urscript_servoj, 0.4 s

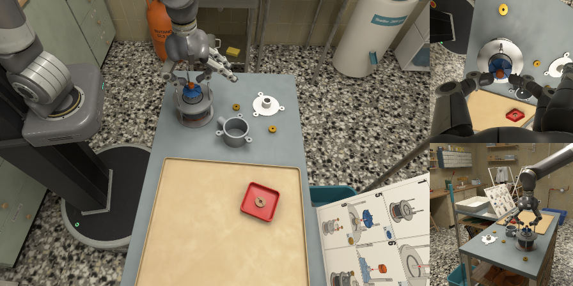R joints 26 3 22 118 -21 71 -29, 476 -32 1007, 0 0 -100, 99 11 0, 27, tips 0 -26 158, 30 122 159, 0 24 160, -30 123 159. Torso joints 675. Camera 476 -603 1563, 6 53 -85, 99 -14 -2
servoj([0.4542, 0.0465, 0.3876, 2.0512, -0.3609, 1.2308, -0.5082])
rq_move(210)
set_thumb([0.000, -0.026, 0.158])
set_index([0.030, 0.122, 0.159])
set_middle([0.000, 0.024, 0.160])
set_ring([-0.030, 0.123, 0.159])
set_torso([0.675])

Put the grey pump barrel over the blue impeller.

servoj([0.4544, 0.0056, 0.3796, 1.9870, -0.3864, 1.3566, -0.5680])
rq_move(212)
set_index([0.030, 0.124, 0.157])
set_middle([0.000, 0.023, 0.160])
set_ring([-0.030, 0.124, 0.157])
